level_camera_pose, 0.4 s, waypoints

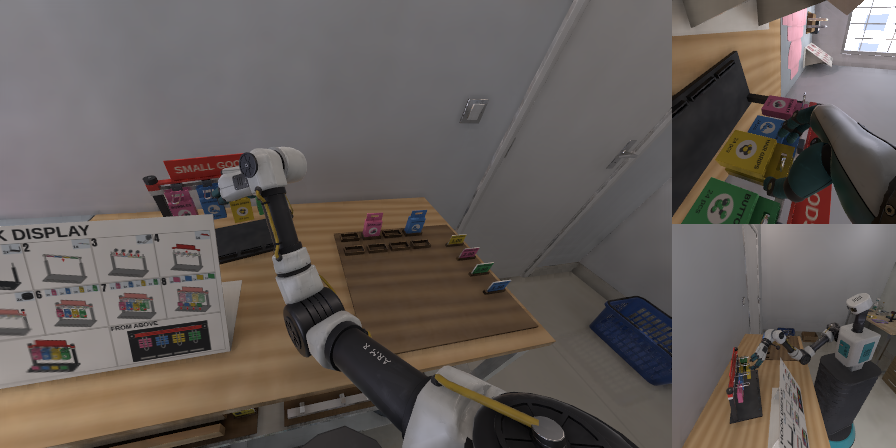R -247 341 530, -32 64 70, -91 0 -42, 56, tips 15 11 125, 23 82 126, 6 82 126, -10 40 66, -22 39 59. Base. Head -31 33. Camera 539, 4 62 78, 100 -6 0
R438585382468564570409500458056t500500500i500500500m500500500r500500500l500500500 B500500500 E500500

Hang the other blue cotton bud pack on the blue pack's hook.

R438585383466565568411501455033t500511500i500488500m500488500r500500499
